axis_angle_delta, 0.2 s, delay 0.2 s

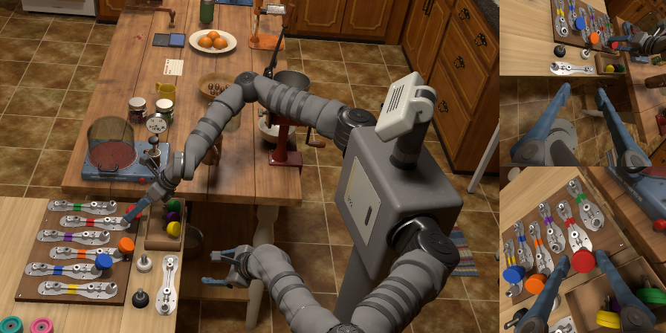R 670 -333 21, 58 -13 -80, -48 -85 -21, 56. L 484 10 122, 40 -58 -70, -45 -80 40, 53. Camera 712 994 1346, -22 -73 -65, -97 21 9

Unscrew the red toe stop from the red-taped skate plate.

right position: 0.1 0.0 -0.1; rotation: 0.56 -0.11 -0.82 62.4
left position: 0.0 0.0 0.0
